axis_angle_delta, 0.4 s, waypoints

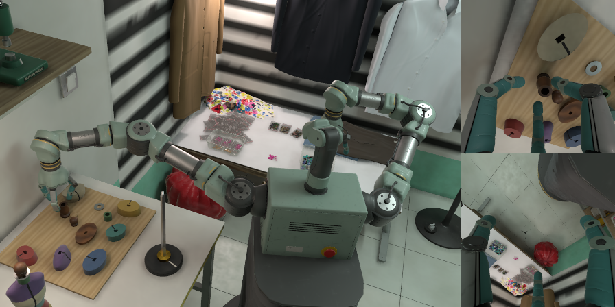R 380 -94 169, 0 0 -100, 0 100 0, 142, tips 0 -82 147, 71 41 147, -71 41 147. L 115 807 71, 0 0 -100, 64 -77 0, 51, tips 0 33 147, 29 -17 146, -29 -17 147. Base. Camera -988 294 1191, 79 -3 -62, 3 -100 8

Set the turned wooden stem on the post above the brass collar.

right position: 0.0 0.0 0.0; rotation: 0.75 -0.66 0.01 0.1
left position: 0.0 -0.1 -2.8; rotation: -0.36 0.92 0.17 0.1; gripper: 3.2; thumb: 0.0 -0.8 0.0; index: -0.7 0.4 0.0; middle: 0.7 0.4 0.0
base: 0.0 0.0 0.0
